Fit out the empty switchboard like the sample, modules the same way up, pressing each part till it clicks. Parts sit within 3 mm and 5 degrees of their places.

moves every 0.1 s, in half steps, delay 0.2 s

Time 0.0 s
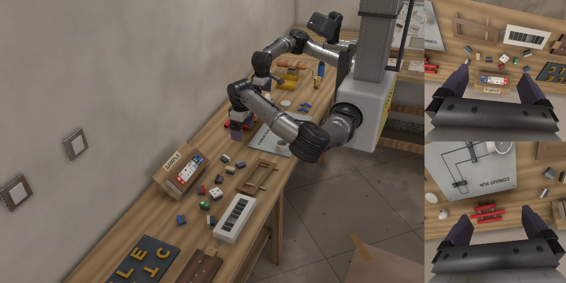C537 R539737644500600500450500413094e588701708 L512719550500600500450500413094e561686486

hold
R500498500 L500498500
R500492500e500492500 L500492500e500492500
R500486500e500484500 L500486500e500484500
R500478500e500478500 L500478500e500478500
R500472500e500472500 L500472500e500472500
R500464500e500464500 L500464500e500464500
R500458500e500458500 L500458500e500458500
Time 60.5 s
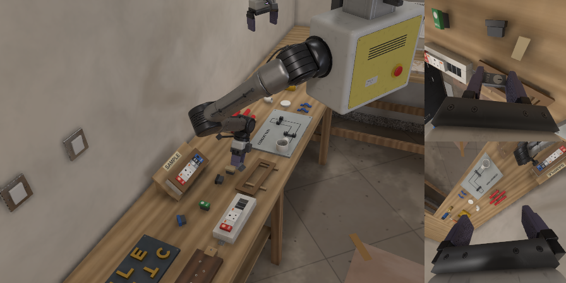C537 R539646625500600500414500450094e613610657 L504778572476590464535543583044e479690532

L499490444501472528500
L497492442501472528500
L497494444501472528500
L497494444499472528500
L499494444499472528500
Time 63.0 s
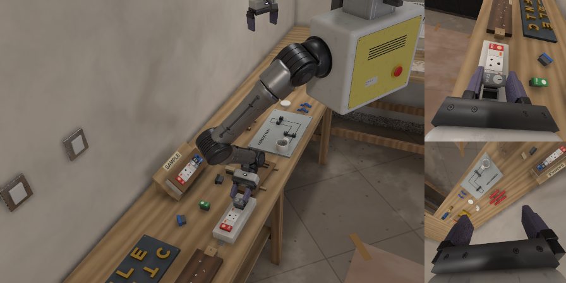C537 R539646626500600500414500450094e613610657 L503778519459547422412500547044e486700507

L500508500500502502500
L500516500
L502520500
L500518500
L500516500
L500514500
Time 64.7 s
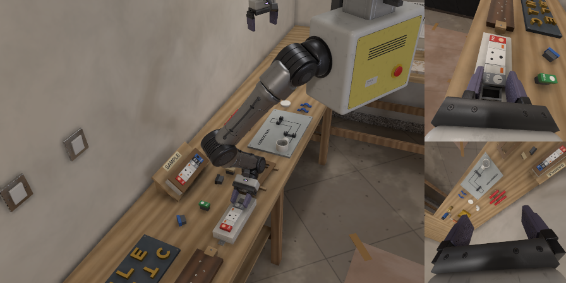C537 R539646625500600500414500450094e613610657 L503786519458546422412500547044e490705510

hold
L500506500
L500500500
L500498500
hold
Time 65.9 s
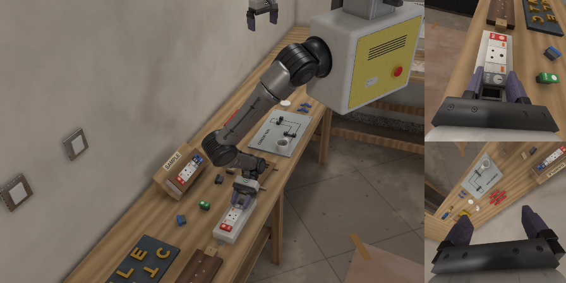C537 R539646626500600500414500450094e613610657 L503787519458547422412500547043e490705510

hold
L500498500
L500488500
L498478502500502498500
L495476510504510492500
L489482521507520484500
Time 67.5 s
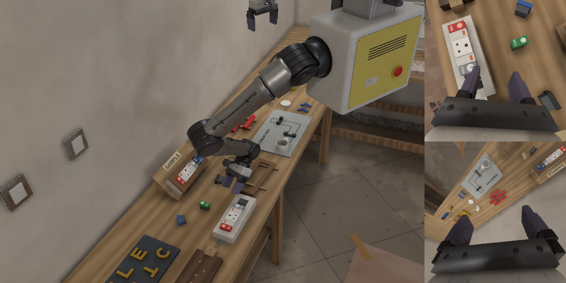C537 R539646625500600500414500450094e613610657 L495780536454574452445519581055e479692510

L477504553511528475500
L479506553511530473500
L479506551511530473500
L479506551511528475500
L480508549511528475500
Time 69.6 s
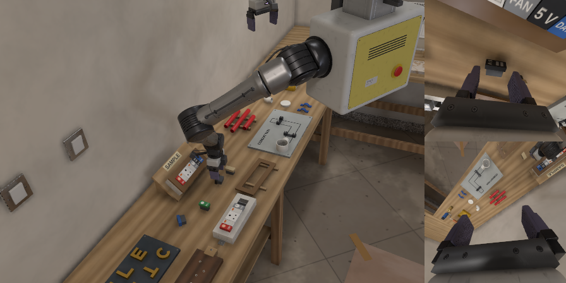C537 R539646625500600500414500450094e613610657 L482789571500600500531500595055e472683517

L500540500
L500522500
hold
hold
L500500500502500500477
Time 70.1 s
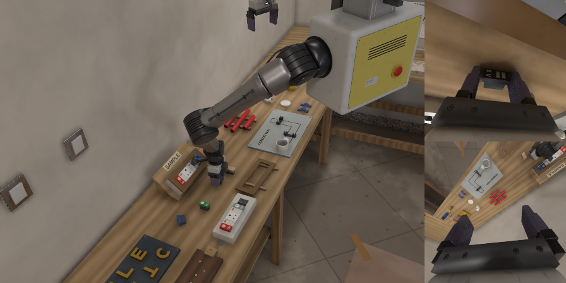C537 R539646626500600500414500450094e613610657 L482799571501600500531500595055e476689520

L500500500
hold
hold
hold
hold
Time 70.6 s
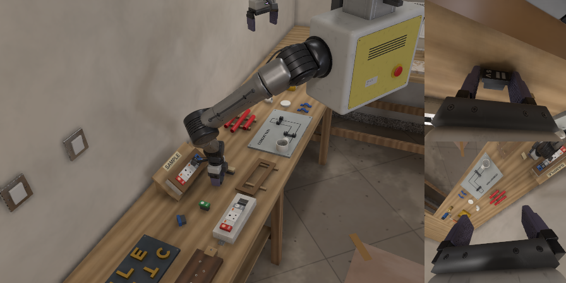C537 R539646625500600500414500450094e613610657 L482799571501600501531499595055e476689520

hold
hold
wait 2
L504482494500492500500
L507468486500484500500
L513468471498476500500
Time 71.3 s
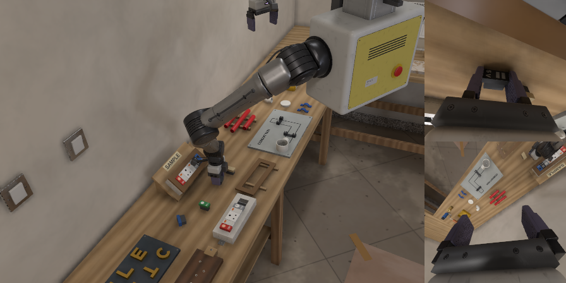C537 R539646626500600500414500450094e613610657 L482799571501600501530499595044e476688520

L522478461498468500500
L528490455500466500500e494488464
L526500455500466500500
L520514463500468500500
L517524473500470500500
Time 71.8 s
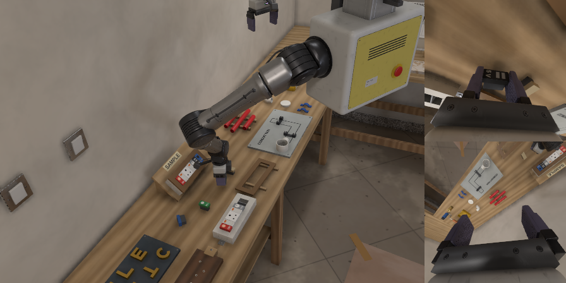C537 R539646625500600500414500450094e613610657 L487793562500600500506500600044e473684511

L509528486500482500500
L502526496
L498516500
hold
L500500500
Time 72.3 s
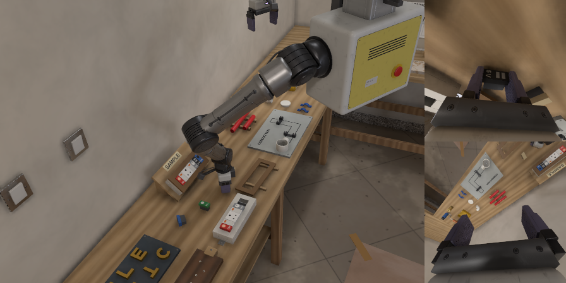C537 R539646626500600500414500450094e613610657 L489799557500600500488500599044e476687508

hold
hold
hold
L500500500500500500512
hold
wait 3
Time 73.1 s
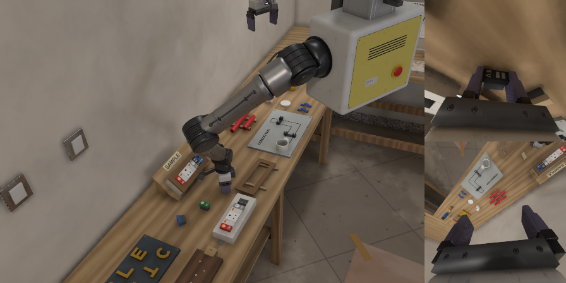C537 R539646626500600500414500450094e613610657 L489799557500600500489500599049e476688509

hold
L500490500
L500472500
L496460500500500494500
L494458500501500484500
L492466498503500476500
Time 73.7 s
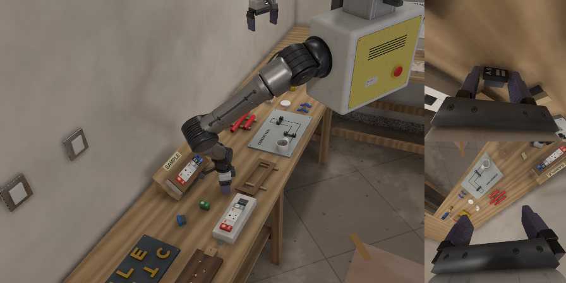C537 R539646626500600500414500450094e613610657 L490796557500600500489500599056e475686508

L488476497502500470500
L486488497504498470500
L488494501505498472500
L494498500503500478500
hold
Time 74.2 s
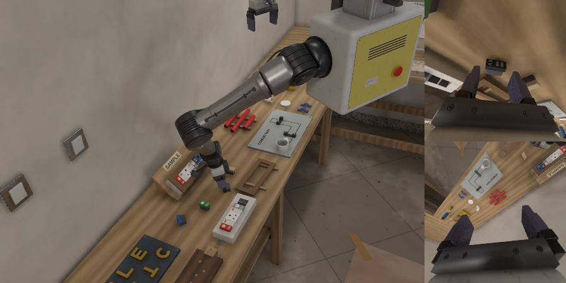C537 R539646626500600500414500450094e613610657 L487789557521598502488500599056e471679505

hold
hold
hold
L500524498500500498500
L500548498
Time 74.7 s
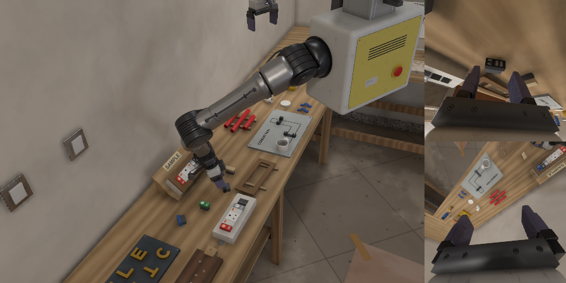C537 R539646626500600500414500450094e613610657 L486788557530595504488500599056e471680505

L504552500
L502538502
L498522500
hold
hold
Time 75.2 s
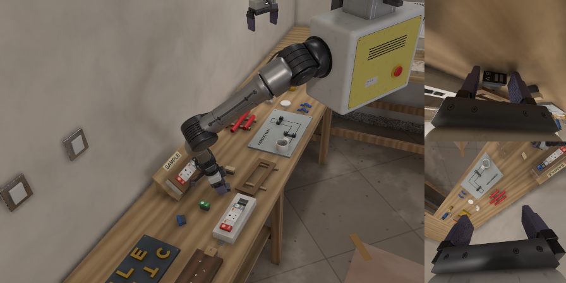C537 R539646626500600500414500450094e613610657 L486798557531595504488500599056e475686508

L500498500500500500477
hold
hold
hold
hold
hold
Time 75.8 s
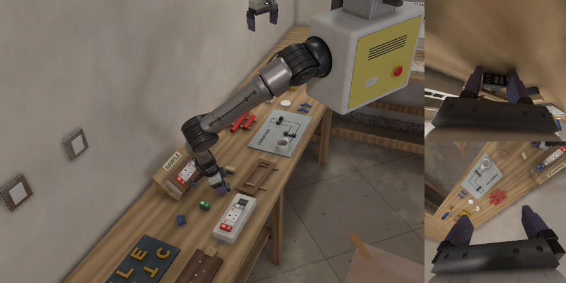C537 R539646625500600500414500450094e613610657 L486798557531595504488500599045e475687509

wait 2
L502476496496496506500
L504454492493492512500
L503450486487488521500
L507458482481486525500
L511464479479484527500
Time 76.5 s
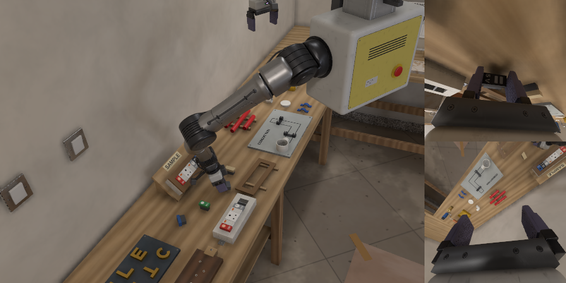C537 R539646626500600500414500450094e613610657 L487794556527596502485502599043e473683507

L509468480479482527500
L511472475481480529500e496490500
L515474473481482529500
L517476471479482529500
L517480471479482529500
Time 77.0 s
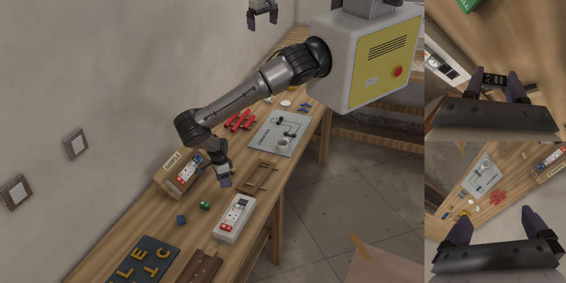C537 R539646625500600500414500450094e613610657 L489784550504599488469513594043e470677504

L518482469479482529500
L520484469479482529500
L520486467479482527500
L520488467481482527500
L520490467479482529500
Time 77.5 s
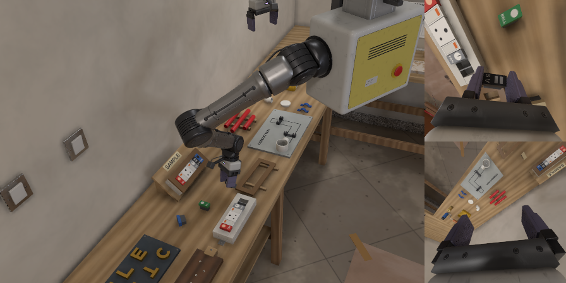C537 R539646625500600500414500450094e613610657 L493779543481593469450518585043e471680506

L520492469479484529500
L520494469479484529500
L518496469479482527500
L517498471479482527500
L519498473481482529500
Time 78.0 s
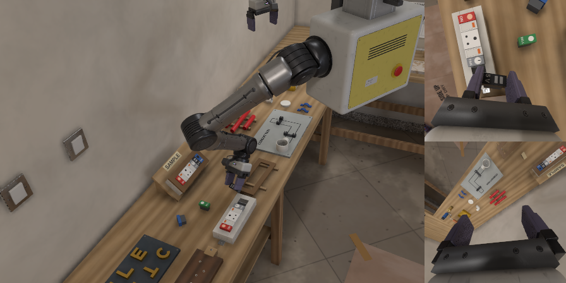C537 R539646626500600500414500450094e613610657 L499776534465579449433517572043e475687509

L517500475481484529500
L515502477479482529500
L513504479479482529500e522530529
L513506483481484527500e518522539
L509512488483486523500e516518543
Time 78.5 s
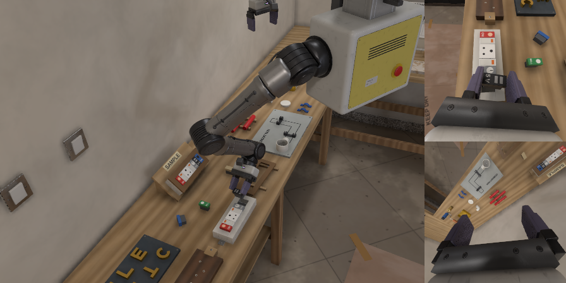C537 R539646625500600500414500450094e613610657 L503776527457558430419510558043e481695514

L505516490487488519500e516516539
L504512494493492510500e509510524
hold
L500500500500500500500
hold
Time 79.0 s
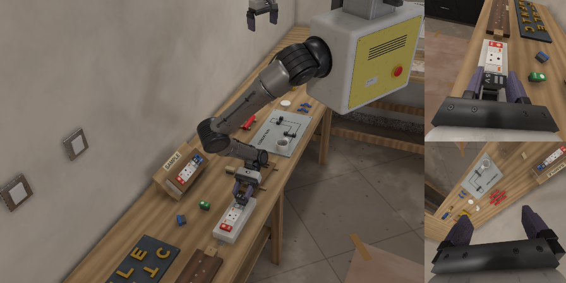C537 R539646626500600500414500450094e613610657 L505779524457539419412500547043e485700523

L500502500
L500508500
L500516498502500500500e505502512
L500518498e503502518
L498516500e503502518
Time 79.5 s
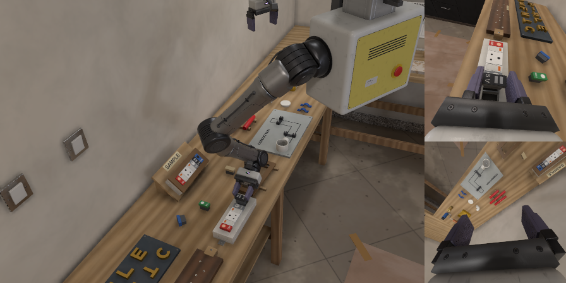C537 R539646625500600500414500450094e613610657 L505780524457539419412500547043e486701523

L498516502
L500514502
L502510500
hold
hold
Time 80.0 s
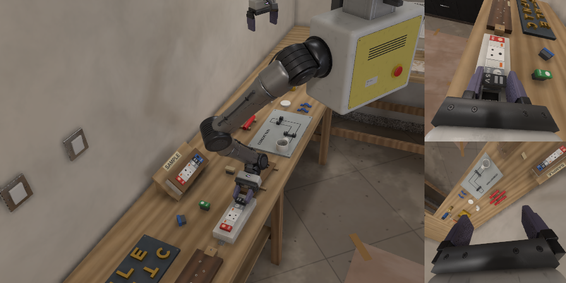C537 R539646626500600500414500450094e613610657 L505784524457540419412500547043e487702527

hold
L500506500
L500510500500500500512
L500510500
hold
hold
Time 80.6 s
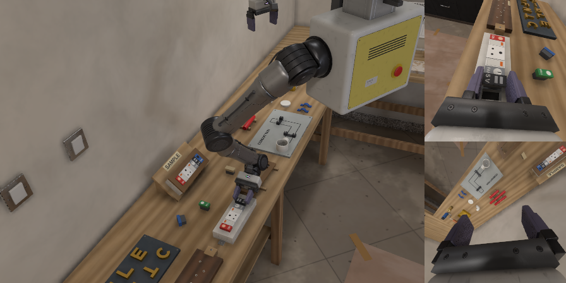C537 R539646625500600500414500450094e613610657 L505785524457540419412500547043e488702527

hold
hold
L500496500
L498482498506500498500
L498466496510500493500
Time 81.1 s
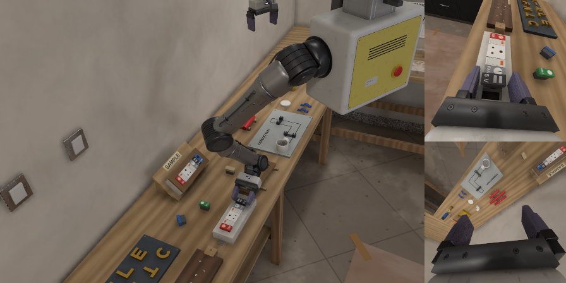C537 R539646626500600500414500450094e613610657 L505786524457540419412500547055e488703527

L498464492512500493500
L504472492512500493500
L517486487508500496500
L529496482504500498500
L533506480
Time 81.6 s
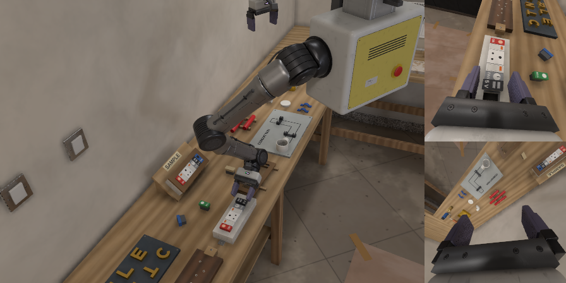C537 R539646625500600500414500450094e613610657 L506779522459549423412500547055e482697522

L529510484
L516516493
L506522498
L502524500
L500524500
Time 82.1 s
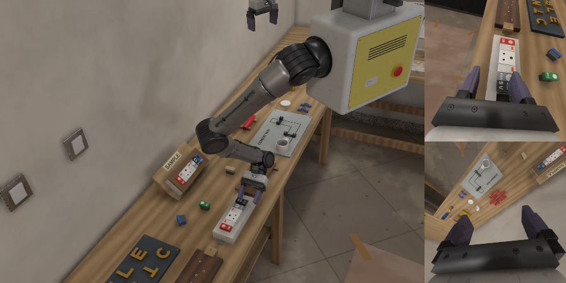C537 R539646626500600500414500450094e613610657 L512781519459550424412500547055e484699520

L500522500
L502522502502500498500
hold
L502512500
hold
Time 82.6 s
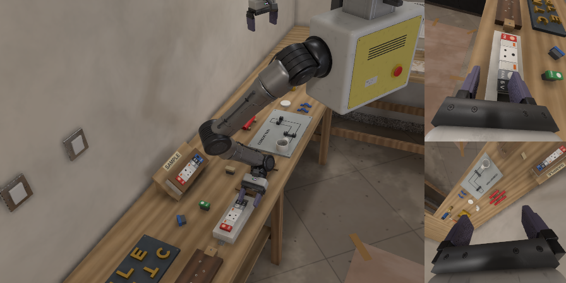C537 R538646625500600500414500450094e613610657 L512785519458549424412498547056e487702521

hold
L504502496
L502492496502500492500
L484484497507506486500
L464476498515512477500
L452478496521516473500e448436467
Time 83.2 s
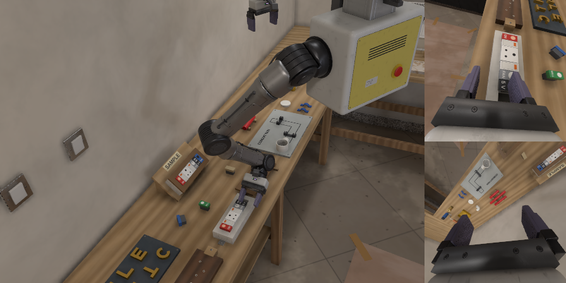C537 R539646626500600500414500450094e613610657 L512784518459551425412499547055e486701521

L448484495523516473500
L442490495523516473500
L434492493523516471500
L427494492523518473500
L424494494523518473500
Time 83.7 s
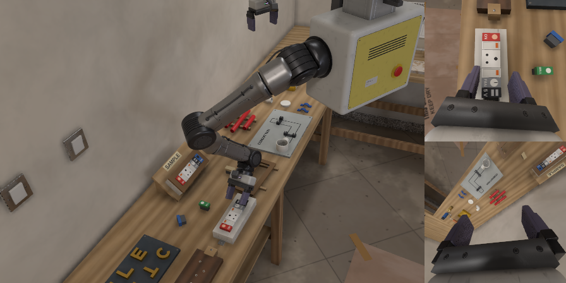C537 R539646626500600500414500450094e613610657 L498779518464573442421509560055e474686511

L419498492523516473500
L415500492523516473500
L415502490525516473500
L417504492525518471500
L417506492523518471500
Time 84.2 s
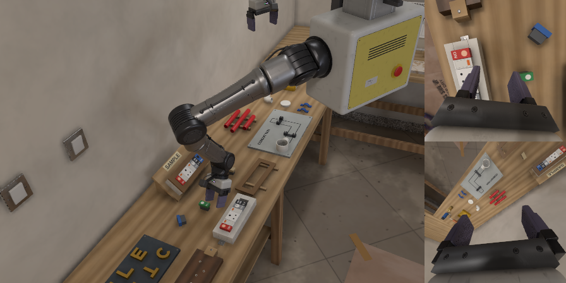C537 R539646625500600500414500450094e613610657 L477779516478590463434514574055e468668496

L422508494523516473500
L428508494523516475500
L434510493521516475500
L442510493519516477500
L450512497519514479500
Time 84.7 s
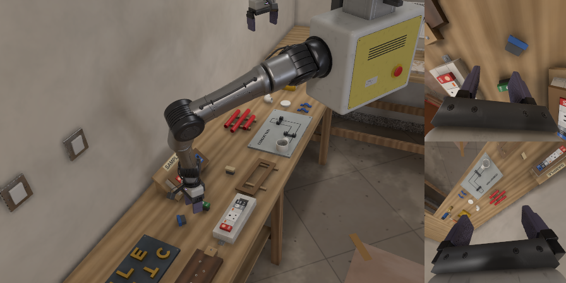C537 R539646626500600500414500450094e613610657 L457780514498599485449512585055e467660489

L454514496519514477500
L456518498521516475500
L460520500523518475500
L470526500521516477500
L478526499517512481500
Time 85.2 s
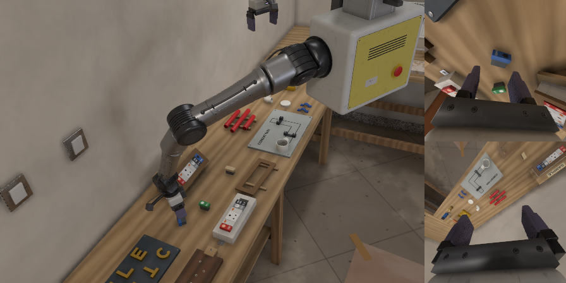C537 R539646626500600500414500450094e613610657 L444784513518598501463506593055e468665491

L490518501511508487500
L496506500
hold
hold
L498522502500500502500
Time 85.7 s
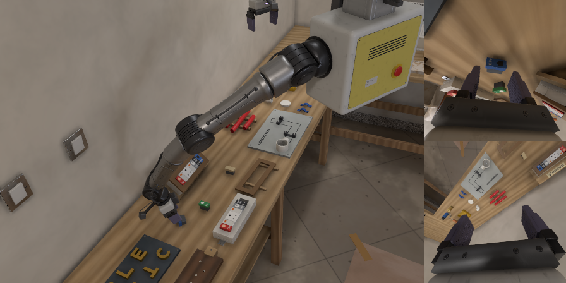C537 R539646625500600500414500450094e613610657 L440788512530595509471500596055e473678496

L496546502
L502552504e538574536
L502540502e540564534
L500522496498498502500
hold
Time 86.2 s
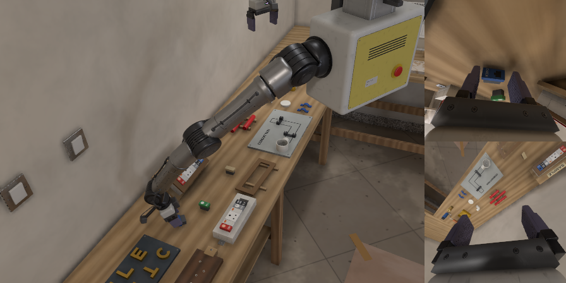C537 R539646626500600500414500450094e613610657 L440796513530595510471499596055e477688501

hold
L498500498500500500477
hold
hold
hold
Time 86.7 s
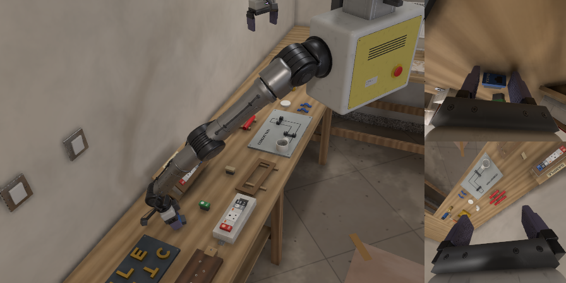C537 R539646625500600500414500450094e613610657 L439798512529595509470500595054e480693504

hold
hold
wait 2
L504486502496500504500
L510470503494498506500
L510460501492496508500
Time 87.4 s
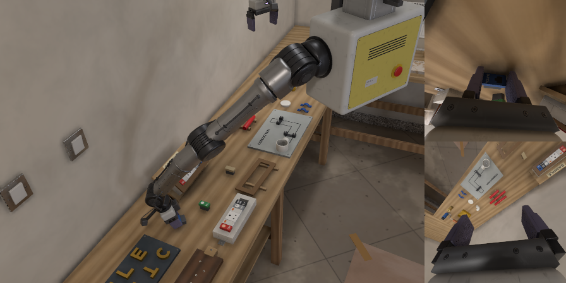C537 R539646626500600500414500450094e613610657 L440798513529595509470500595044e480693504

L520460505487490515500
L532462508481488521500
L538464506479486523500
L540468508481486523500
L547474512481486523500
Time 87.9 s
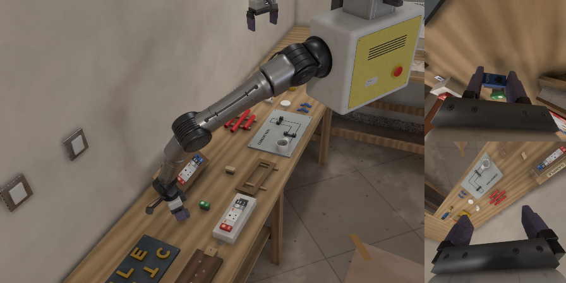C537 R539646626500600500414500450094e613610657 L445788514514599499463507593044e471673492

L549476512481488523500
L553478513481486523500
L557478515479486525500
L561480517477486527500
L565482519477484527500e499516522
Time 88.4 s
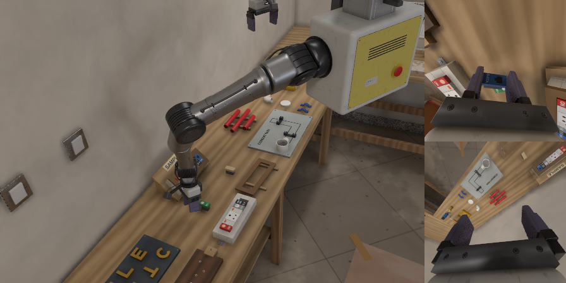C537 R539646625500600500414500450094e613610657 L458781517495598482450513586044e468663490

L567486519479484527500e500526532
L567486519479486527500
L569488519477486527500
L571490516477484527500
L569494517477484527500
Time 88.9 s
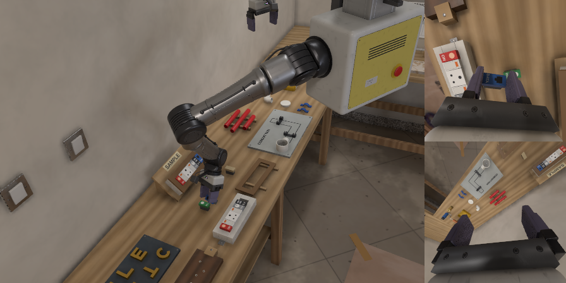C537 R539646626500600500414500450094e613610657 L475777521475589462437515576044e468667495

L567496515477486525500
L563496517477486525500
L561498515477486527500
L557500513477486527500
L553502511477486527500
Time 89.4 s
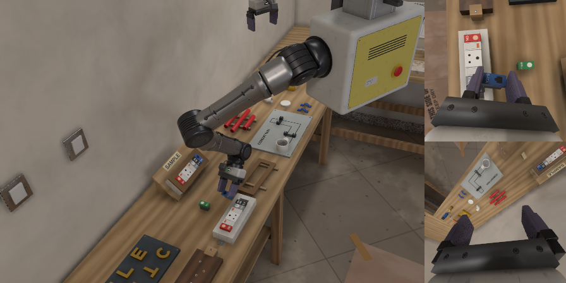C537 R539646625500600500414500450094e613610657 L493775526462572441424512563044e472682508

L547504510477484525500
L540506508477484525500e537546552
L532508506479486523500e533536556
L524514507483490521500e531528556
L516514505489494515500e524520543
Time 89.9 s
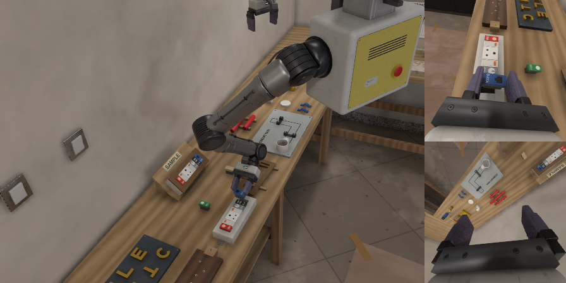C537 R539646625500600500414500450094e613610657 L505776528457548423414504551044e482696521

L508508502494496506500e513510521
hold
L500500498500500500500
L500500500
L500504500
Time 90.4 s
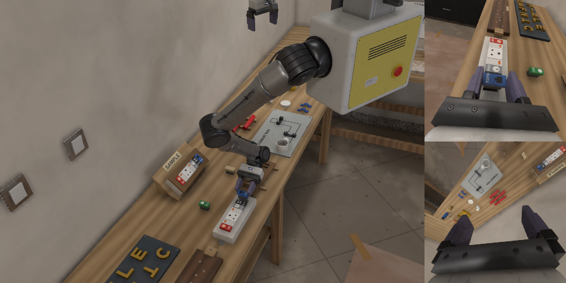C537 R539646625500600500414500450094e613610657 L508778529457538418412500547044e487700530

L498512500e505502510
L500518500e507504516
L500518502e507502518
L500516500e507504516
L500516500
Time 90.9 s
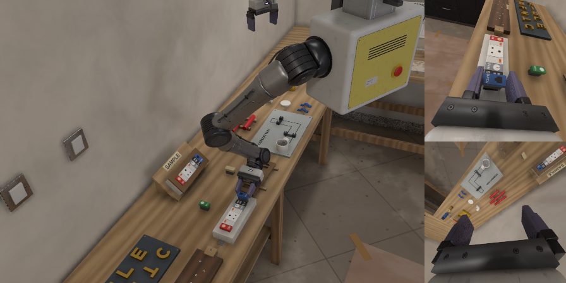C537 R539646626500600500414500450094e613610657 L508781529457538418412500547044e488701532

L500512500
L500506500
hold
hold
L500508500
L500512500502500500512
